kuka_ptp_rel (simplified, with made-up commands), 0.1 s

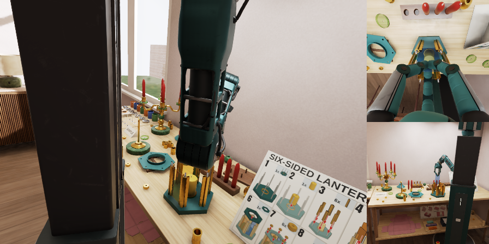R joints -54 1 126 20 -91 157, 241 291 245, -3 1 -100, -10 -99 -1, 0, tips 0 -6 152, 6 3 152, -9 5 152. Torso joints 832. Base. Camera -39 -346 544, 24 91 -33, 97 -23 9

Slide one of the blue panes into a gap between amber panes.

PTP_REL {A1 -0.10, A2 -1.04, A3 -2.39, A4 0.03, A5 3.24, A6 -1.11}
GRIP(21.0)
